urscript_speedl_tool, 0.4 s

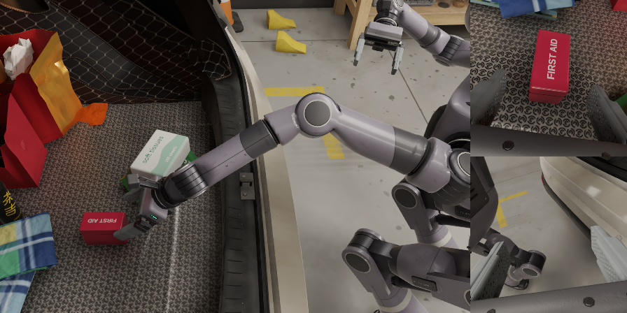R 392 656 950, -31 37 -87, -95 -6 31, 94. L -251 790 536, -77 64 1, 2 -1 100, 94. Camera 886, 0 74 68, 100 0 0

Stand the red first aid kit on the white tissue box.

speedl(in_tool([0.000, 0.000, 0.000, 0.00, 0.00, 0.00]), a=5) # right
rq_move(0) # right
speedl(in_tool([-0.005, 0.001, 0.116, -0.03, 0.00, 0.00]), a=5) # left
rq_move(44) # left
